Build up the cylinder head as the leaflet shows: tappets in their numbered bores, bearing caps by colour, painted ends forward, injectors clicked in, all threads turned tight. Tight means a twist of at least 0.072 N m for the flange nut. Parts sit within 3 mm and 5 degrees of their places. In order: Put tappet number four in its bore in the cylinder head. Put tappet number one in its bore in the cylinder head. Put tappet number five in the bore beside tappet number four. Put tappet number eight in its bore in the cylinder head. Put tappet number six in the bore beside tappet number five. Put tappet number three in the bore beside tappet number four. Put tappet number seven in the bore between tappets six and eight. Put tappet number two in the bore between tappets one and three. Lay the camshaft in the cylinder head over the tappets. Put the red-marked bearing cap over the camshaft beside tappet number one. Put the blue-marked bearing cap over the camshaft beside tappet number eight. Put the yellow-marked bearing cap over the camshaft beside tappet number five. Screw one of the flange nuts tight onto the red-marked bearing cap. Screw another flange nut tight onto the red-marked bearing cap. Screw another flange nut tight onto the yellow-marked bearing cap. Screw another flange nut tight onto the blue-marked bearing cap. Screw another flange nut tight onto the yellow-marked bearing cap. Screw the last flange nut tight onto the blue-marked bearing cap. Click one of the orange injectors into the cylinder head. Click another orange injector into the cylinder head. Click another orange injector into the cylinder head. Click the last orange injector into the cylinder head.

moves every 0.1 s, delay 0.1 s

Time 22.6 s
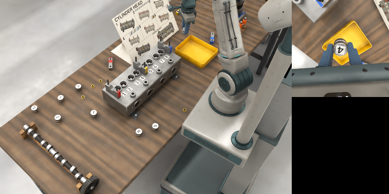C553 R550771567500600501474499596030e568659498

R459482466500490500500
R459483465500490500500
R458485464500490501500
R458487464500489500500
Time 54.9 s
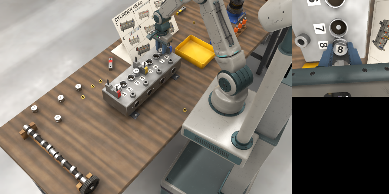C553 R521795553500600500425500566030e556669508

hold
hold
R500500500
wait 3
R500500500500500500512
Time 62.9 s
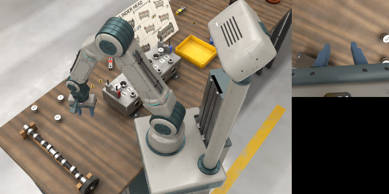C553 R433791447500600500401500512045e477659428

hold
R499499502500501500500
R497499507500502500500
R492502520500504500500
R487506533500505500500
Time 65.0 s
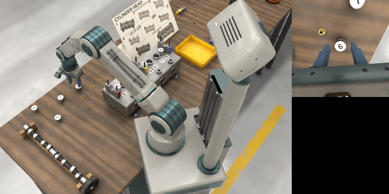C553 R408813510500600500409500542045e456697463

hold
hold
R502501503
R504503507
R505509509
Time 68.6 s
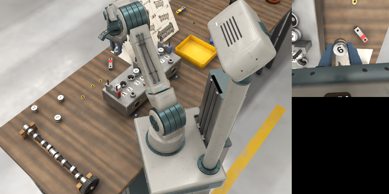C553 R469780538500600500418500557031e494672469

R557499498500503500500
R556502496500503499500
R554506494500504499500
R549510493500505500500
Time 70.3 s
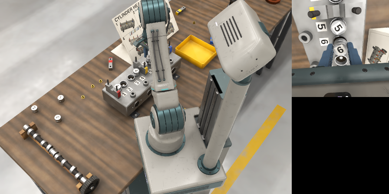C553 R506790535500600500424500565031e508670472

R500504500
R500506500
R500506500
R500505500
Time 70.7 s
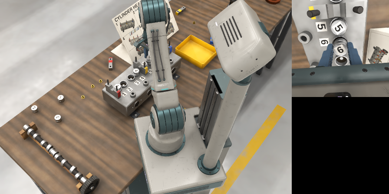C553 R506792535500600500424500565031e508671473

R500506500
R500508500
R500506500
R500505500
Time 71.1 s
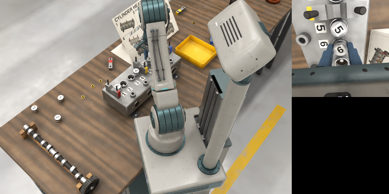C553 R506794535500600500424500565031e507672474

hold
R500500500
hold
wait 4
R500500500500500500511
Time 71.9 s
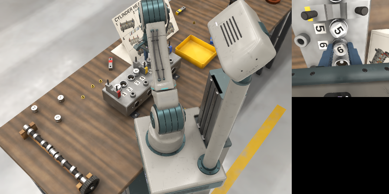C553 R506795535500600500424500565031e507673474

hold
hold
R500495500
R500487500
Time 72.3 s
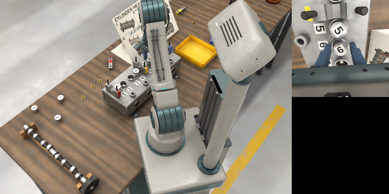C553 R506795535500600500424500565042e507673474

R496474499
R490461496
R478458490
R466465484500500500503
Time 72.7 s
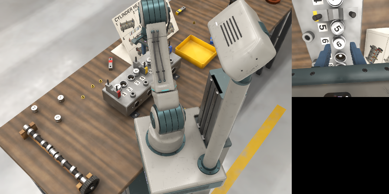C553 R503783534500600500424500565042e507668469

R456477480
R450488477
R448497475
R448502474
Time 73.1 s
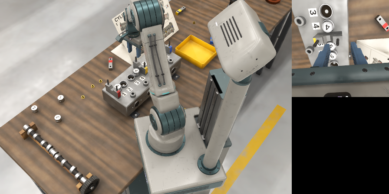C553 R484774525500600500424500565045e502662458

R449506475
R451509474
R451512473
R452513472500500500500
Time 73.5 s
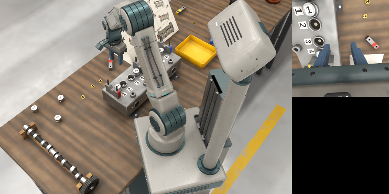C553 R462777515500600500424500565045e493662454

R452515471
R453516471
R454517471500501500500
R455518470
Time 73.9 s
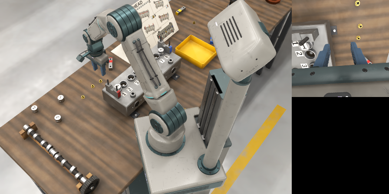C553 R439784501500600500424500565045e480666451

R456519469
R457519468
R458521467
R458521467
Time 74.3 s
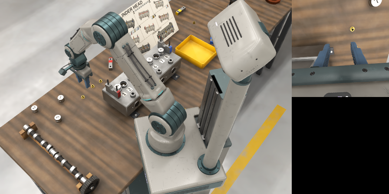C553 R423791490500600500424500565045e471670448

R459522467e469519485
R459522467
R460524467
R461524468
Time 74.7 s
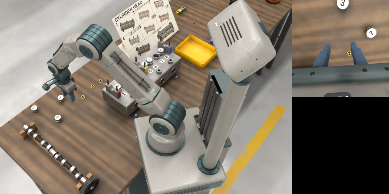C553 R405801476500600500424500565045e458678443

R466523471
R472521476
R483517485
R493512494
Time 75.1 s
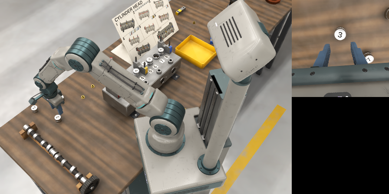C553 R392811464500600500424500565045e448688438

R499507499
R500503500500501500500
hold
hold
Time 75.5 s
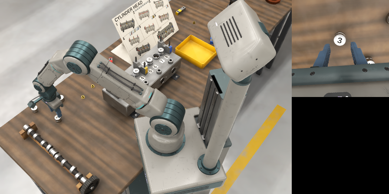C553 R391813464500600500425500566045e445691437

R500500500
R500506499
R500514498
R499520498
R499522499
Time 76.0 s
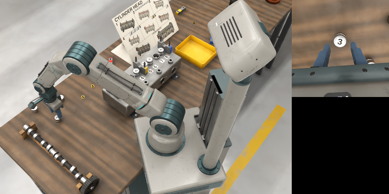C553 R391816463500600500425500566045e444692437

R500518499
R501512500
hold
hold
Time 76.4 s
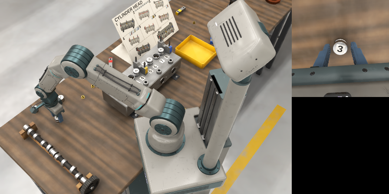C553 R391824463500600500425500566045e442698439

R500500500501500500475
hold
hold
hold
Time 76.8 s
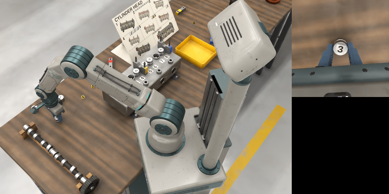C553 R391824463500600500425500566030e441698438

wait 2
R501495500
R502489502
R510482511
R520478522
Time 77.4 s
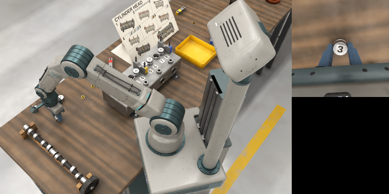C553 R391822463500600500425500566030e442696438

R528476531499500500500
R532475534
R535476535
R536476534500500500500
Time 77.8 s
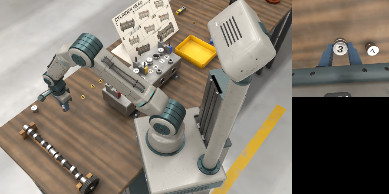C553 R402812475500600500425500566030e451687444

R537477533
R538477532
R540478529e527481509
R542478527e527481506
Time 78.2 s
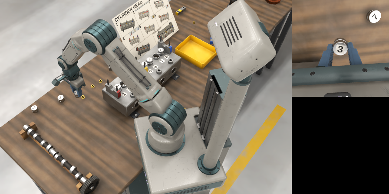C553 R420801490500600500425500566030e466676452

R544479525
R545479523
R547480519
R548481516
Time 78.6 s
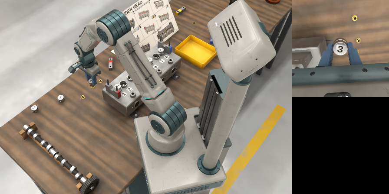C553 R436793499500600500425500566030e475670454

R549482514
R550484512
R552486509
R552489508
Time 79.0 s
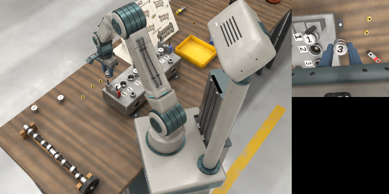C553 R457786505500600500425500566030e489663453

R550495507
R546503505
R531509503500500500500
R515513502
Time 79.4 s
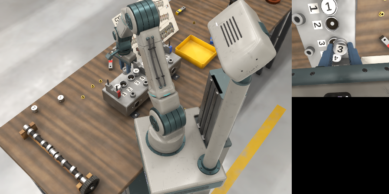C553 R478784508500600500425500566030e499659453

R504514501
R500512500
R500507499
hold
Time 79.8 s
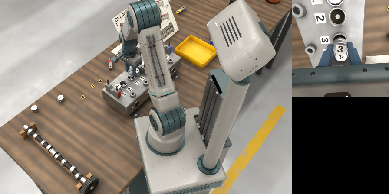C553 R482790508500600500425500566030e499662457

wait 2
R499500500
R499502499
R499504499
R499505499
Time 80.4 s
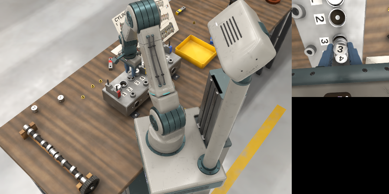C553 R482790508500600500425500566030e499662457

R500505500
R500506500
R500506500
R499507500
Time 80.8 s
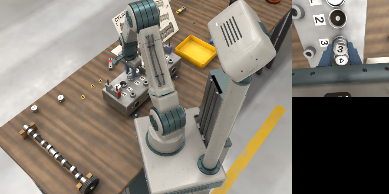C553 R482792508500600500425500566030e498663458

R499506500
R499505500
R499505500
hold
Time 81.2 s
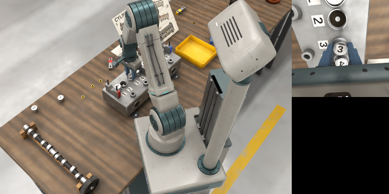C553 R482795508500600500425500566030e498664460

R500500500
hold
hold
hold
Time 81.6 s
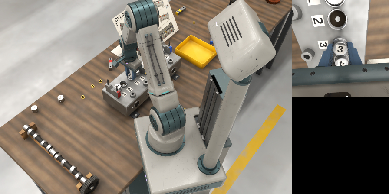C553 R482795508500600500425500566030e498664460

hold
R499500500
R499500500500500500512
hold
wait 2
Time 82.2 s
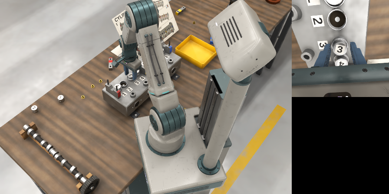C553 R482795508500600500425500566042e498664460

R500497500
R500490500
R497484499
R489481498
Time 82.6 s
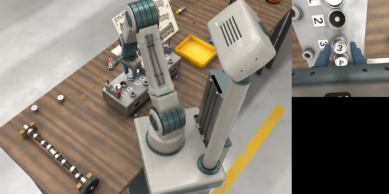C553 R481791508500600500425500566042e498662457

R476483496
R460489495
R450496493500500500503
R446501492
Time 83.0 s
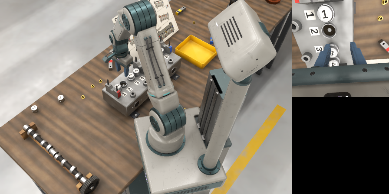C553 R466786506500600500425500566045e493662454

R447502492
R447503491
R447504492
R447505492
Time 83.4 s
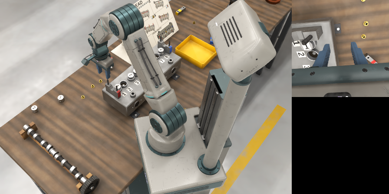C553 R444788502500600500425500566045e482666453

R448507492
R448508492
R448510492
R447511492
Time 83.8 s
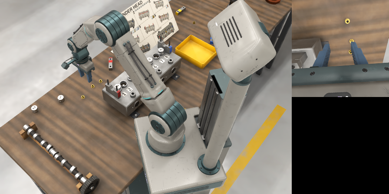C553 R424790500500600500425500566045e473672453

R448514492
R450517493
R453522493
R457527494
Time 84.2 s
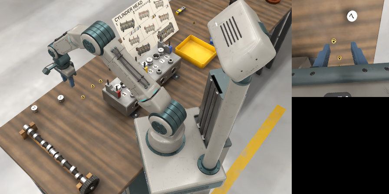C553 R402797497500600500425500566045e460683454

R465531495
R477531496
R489525498
R496517500
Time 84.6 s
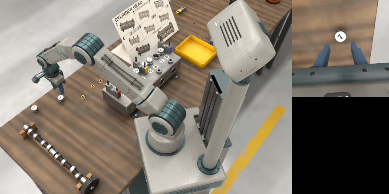C553 R390809495500600500425500566045e449698455

R499510500
R501505500
hold
hold
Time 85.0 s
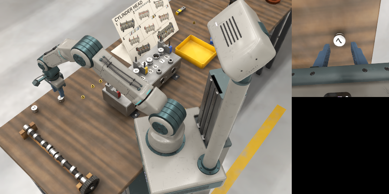C553 R389813495500600500425500566045e448701455

hold
R500507499
R500514498
R500521498
R500522499
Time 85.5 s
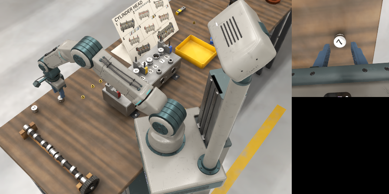C553 R389816494500600500425500566045e447703456

R500518500e494512499
R500511500
R500505499
hold
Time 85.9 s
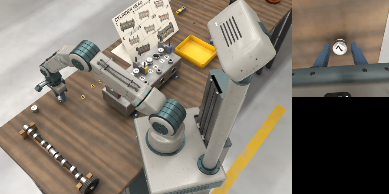C553 R389824494500600500425500566045e445708456

hold
R500500500500500500475
hold
hold
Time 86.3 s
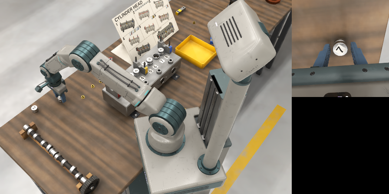C553 R389824494500600500425500566031e445708456

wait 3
R500495501
R503489503
R513484511
R525482520
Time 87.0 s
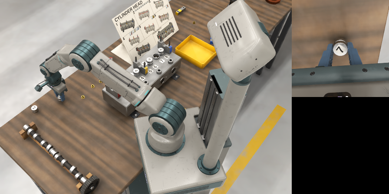C553 R390822494500600500425500566030e445707456

R534482527
R539482530
R541483531
R542483531
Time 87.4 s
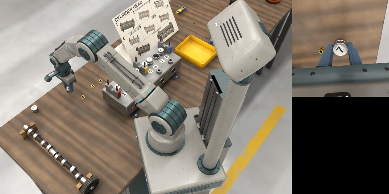C553 R405814506499600500425500566030e456696463

R542483530
R543483529
R544483528
R545484527
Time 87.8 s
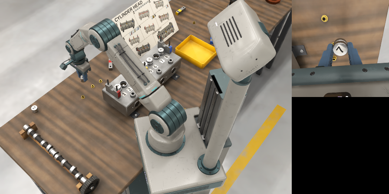C553 R423807519500600500425500566030e468689469

R546484525
R546484524
R547484522
R547484520
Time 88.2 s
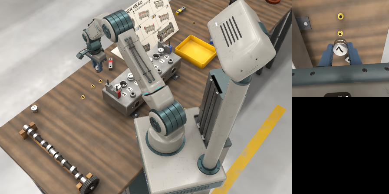C553 R440801528500600500425500566030e477684472

R548484519
R549485517e525488503
R550485515e525489502
R550485514e526489501
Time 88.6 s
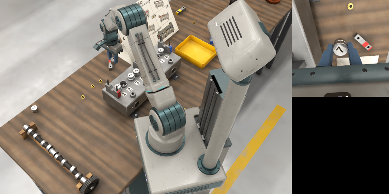C553 R461794536500600500425500566030e489679474

R551485512
R551485511
R552486510
R552486509
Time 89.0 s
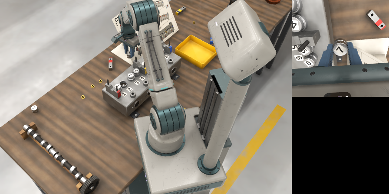C553 R482788541500600500425500566030e500674474

R552487508
R551488507
R546492505
R538498505
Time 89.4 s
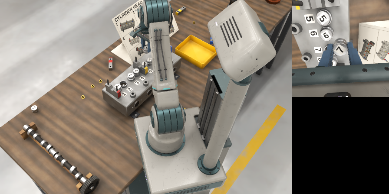C553 R504783544500600500425500566030e511671474

R522510503
R508520501
R500521500
R499514500
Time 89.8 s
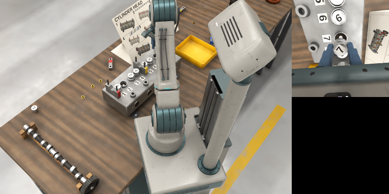C553 R515787545500600500425500566030e516674477

R499507499
hold
hold
hold
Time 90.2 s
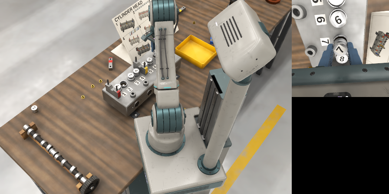C553 R515790545500600500425500566030e516675478

hold
R500501501
R501503501
R501505501
R500506500
R500506500
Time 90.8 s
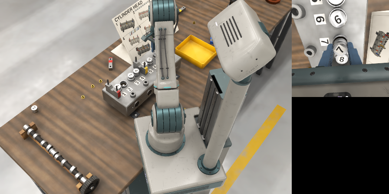C553 R515792546500600500425500566030e516676479

R500506500
R500507500
R500506500
R500506500
